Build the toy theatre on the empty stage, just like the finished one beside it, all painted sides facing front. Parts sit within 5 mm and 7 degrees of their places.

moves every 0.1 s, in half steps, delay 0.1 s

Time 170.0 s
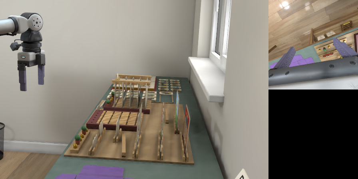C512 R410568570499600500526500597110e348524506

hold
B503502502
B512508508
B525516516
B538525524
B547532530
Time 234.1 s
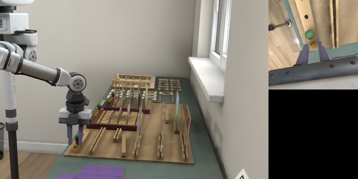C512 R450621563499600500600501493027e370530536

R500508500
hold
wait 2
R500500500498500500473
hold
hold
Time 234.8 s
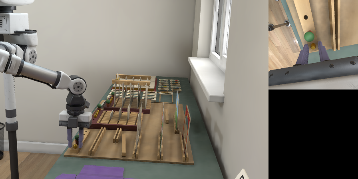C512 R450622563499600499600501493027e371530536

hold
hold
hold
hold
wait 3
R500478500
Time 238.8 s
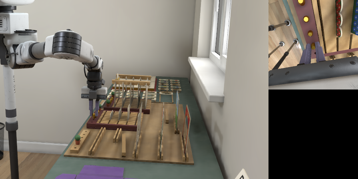C512 R457616643499600499600501493014e444527559

R500516498
R500520500
R500516500
hold
hold
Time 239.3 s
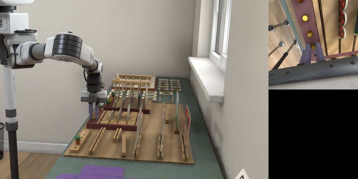C512 R457619643499600499600501493014e445529560

R500504500500500500513
hold
hold
hold
hold
hold
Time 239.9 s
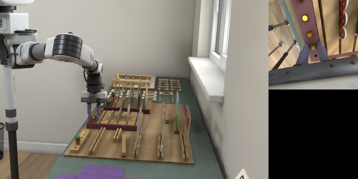C512 R457620643499600499600501493027e445529560

R499478496500500500511
R498458488
R497454462
R493466432
R491480404
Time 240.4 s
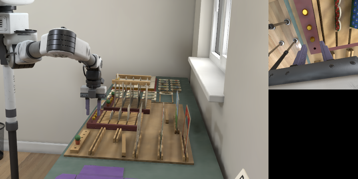C512 R457611633499600499600501493038e435524554

R491490390
R490494384
R490496382
R488494383
R488496383
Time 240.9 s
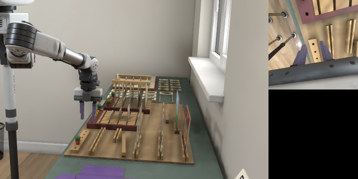C512 R454610607499600500600501493038e403520540

R490494382
R490496382
R490494386
R489496394
R492496416
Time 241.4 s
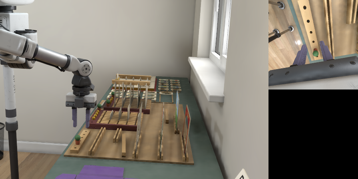C512 R451609577499600500600501493038e378519538

R494498442
R498498470
R498500488
hold
hold
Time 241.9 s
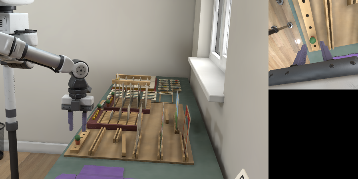C512 R451608571499600500600501493038e373519539

hold
R501522504
R499546508
R499558506
R500552502500500498500
R500532500
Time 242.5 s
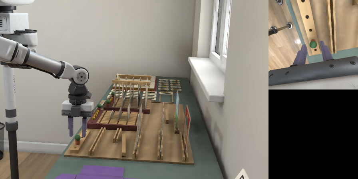C512 R451617572499600500600501493038e376524537

hold
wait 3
R500500500500500500462
hold
hold
hold
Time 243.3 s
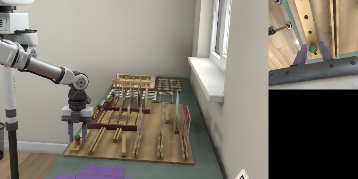C512 R451620572500600499600500493036e376525536

hold
hold
hold
hold
R500478502e494492503
R501456508e491482505
